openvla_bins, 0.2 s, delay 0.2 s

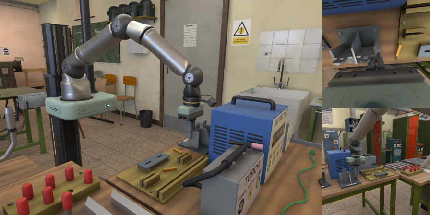R 112 106 823, -1 97 24, -65 18 -74, 4. Camera 354, 1 -97 -24

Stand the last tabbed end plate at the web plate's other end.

128 121 126 128 128 128 137
